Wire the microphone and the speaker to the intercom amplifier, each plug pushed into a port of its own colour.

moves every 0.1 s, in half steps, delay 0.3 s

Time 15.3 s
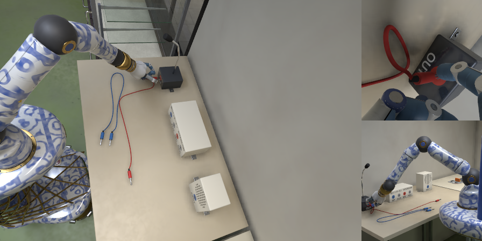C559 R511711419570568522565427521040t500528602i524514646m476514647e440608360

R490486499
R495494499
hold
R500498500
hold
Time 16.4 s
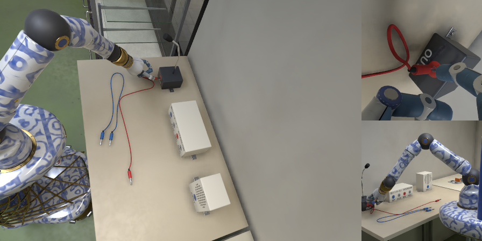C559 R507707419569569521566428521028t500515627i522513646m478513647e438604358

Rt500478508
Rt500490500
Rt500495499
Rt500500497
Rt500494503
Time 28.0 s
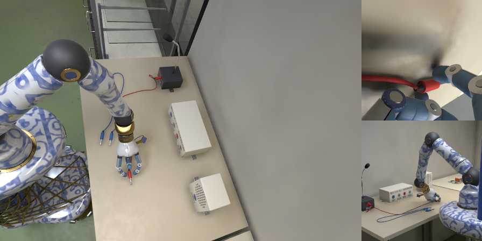C559 R497722300519571432519429432031t500528602i518511648m482511648e454603337

R500502500500500500500i493492500m507493500
R500504500i492490498m509491497
Ri492490497m509491497
Rm509491496
Ri492491496m509492496
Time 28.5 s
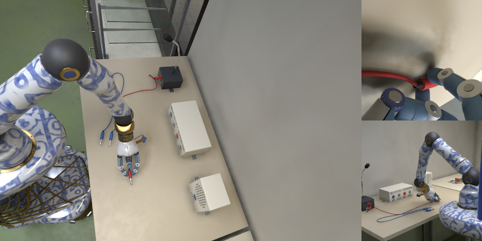C559 R497721300519570432519429432023t500528602i512508651m487508651e453603337

hold
Rm509493496
R500504500
R502498499
R505486504
R509474511i492494496m509496496
R514460517500496500500i491499497m509499497
R517452522500492500500m509499497
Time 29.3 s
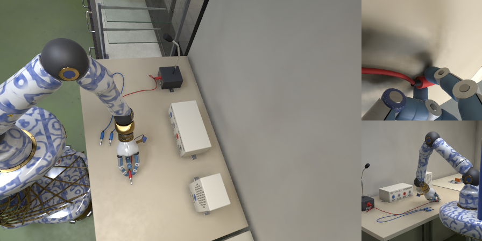C559 R497720300519571432519429432020t500528602i513502651m488503651e453602337

R522450527500482500500m509498498e474468487
R525456532500472500500i491499497e472470488
R527466535500462500500
R531474538500452500500
R530480536500446500500
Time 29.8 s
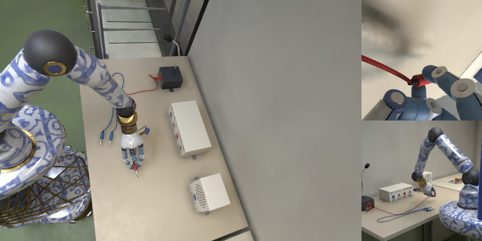C559 R502709307527571435527429435020t500528602i513502651m488503651e446595334

R530484536499442498500
R530486536501440497500
R530488536502440499500
R530488536500440500500
R531488533500440500500
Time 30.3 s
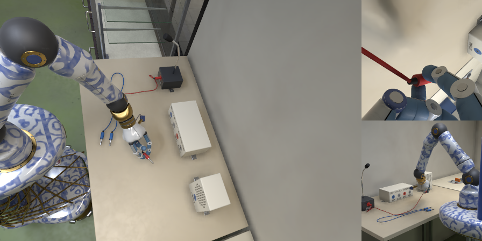C559 R511703317555570455555429456020t500528602i513502651m488502652e439589333

R531488533500440500500
R531486533502442499500e513490426
R532486532502442499500e519494408
R533486530502444499500e520500406
R528488528503452501500e519506413
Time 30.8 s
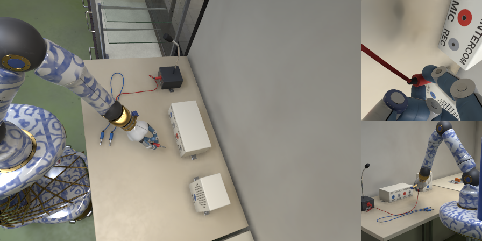C559 R519701328570571490570429491019t500528602i513502651m488502652e438585323

R525488523504462500500e518510418
R518492515503472498500e515512429
R514492508502482499500e511512443
R506496503502490499500e507508464
hold
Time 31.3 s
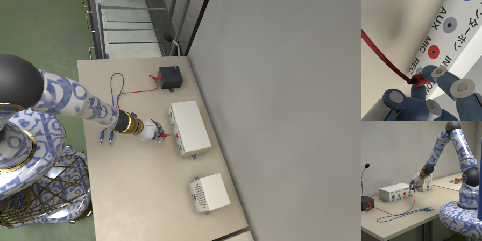C559 R525698335568571518568430518019t500528602i513502651m488502652e443587303

hold
hold
R503506501
R505516501e516516488
R510530501501502497500e530528480
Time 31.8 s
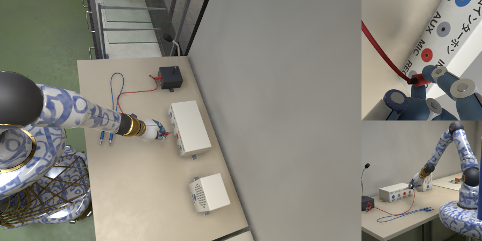C559 R526698336568571521567429521019t500528602i513502651m488502652e444587298

R513540499501504497500e539538475
R514546501501504497500e544546472
R515546503501502497500e541548472
R514538504e535542477
R513528502502502499500e527534482
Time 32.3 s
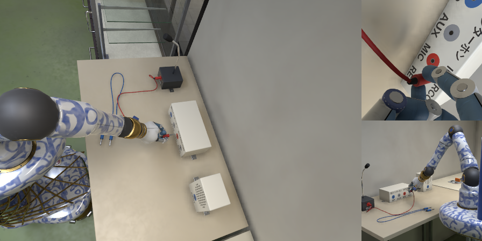C559 R529706336569570520567428520019t500528602i513502651m488502652e452595293

R508516502e517522486
R507508500e507514489
Re503508494
hold
hold
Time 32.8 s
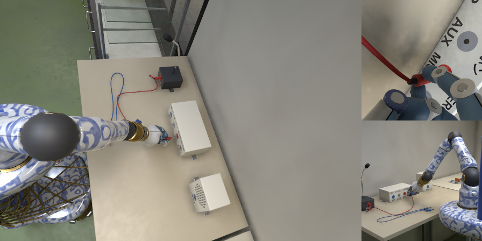C559 R532713337570569520566427518019t500528602i513502651m488502652e458603289

hold
R501498502500502500500
R502498503498504501500e502500503
R504498507499506503500e503502505
R507498505499506503500e504502507
R510500506
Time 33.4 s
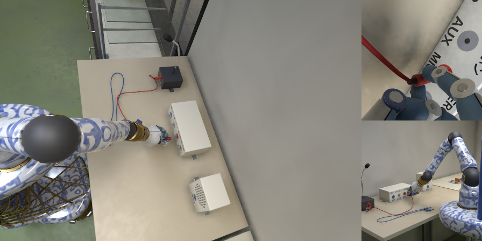C559 R532713337570569519567428518019t500528602i513502651m488502652e459604289

R512500505500502500500
R511502503
R508502502
R505502501
R505500501
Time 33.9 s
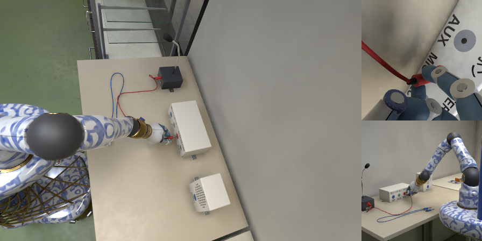C559 R535713338570570516568428516019t500528602i513502651m488502652e460605291

hold
hold
hold
hold
Rt500500498i510506501m490505501
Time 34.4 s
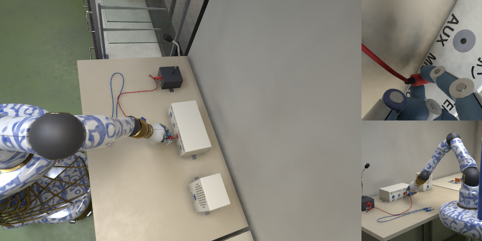C559 R536713339570570516568428516019t500528602i512500650m488501651e460605291

Ri507507500m493507500
Rt500500499i506509500m494509500
Ri506508499m493508499
Rt500500501i507507499m493507499
Rt500500502i507506499m492506499
Ri504503498m495504498
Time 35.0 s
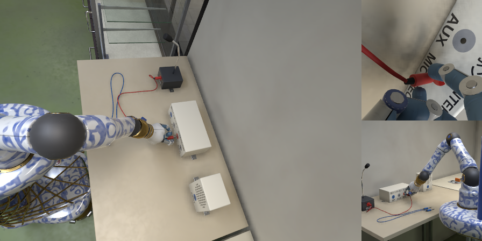C559 R536713339570570516568428516031t500528601i519509650m481509651e460605291

Ri501502498m498502497
Rm501500497
Ri500501499
hold
hold
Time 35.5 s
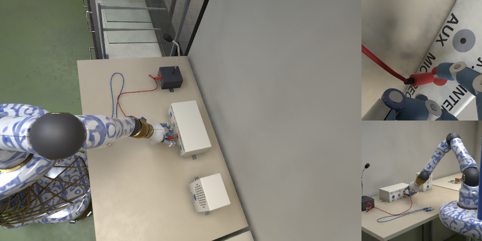C559 R536713339570570516568428516040t500528603i524514647m476514647e460605291

R495496499500498500500
R491490496500496500500
R485484495500494500500
R481482495500492500500
R482484497502492499500e485494469
R487486498502494499500e489500469
R495494499500496500500
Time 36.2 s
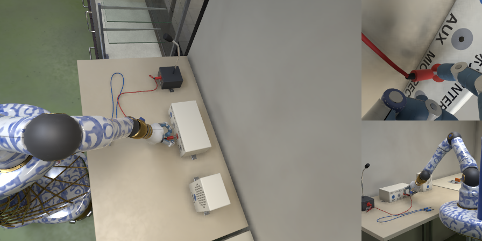C559 R534711338569570518567428518040t500528603i525514647m476514647e457602289

hold
R500500500
hold
Rt500497510i497498500m503499500
Rt500484528
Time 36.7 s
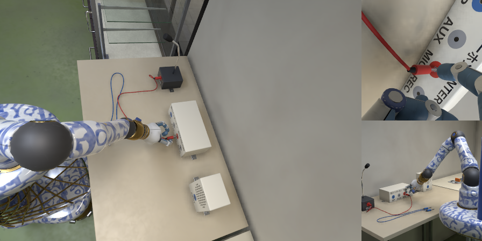C559 R531709338569570521567428520040t500528603i525514647m476514647e456602285

Rt500478531
Rt500479523m501499500
Rt500478515
Rt500477511
Rt500479508
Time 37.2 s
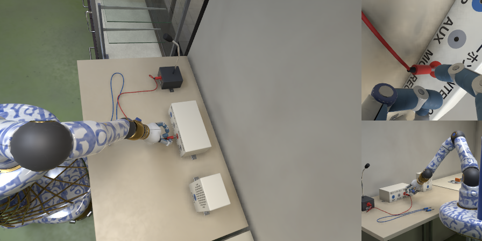C559 R531709338569570521567428520023t500509634i522513647m478513647e456602285

Rt500486502
Rt500492500
Rt500497498
Rt500495502
Rt500496503
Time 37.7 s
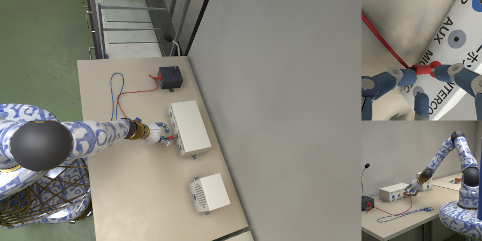C559 R531709338569570521567428520029t500483644i522512647m478512647e456602285

hold
hold
R503502501
R505504501
R510506501
R511508503
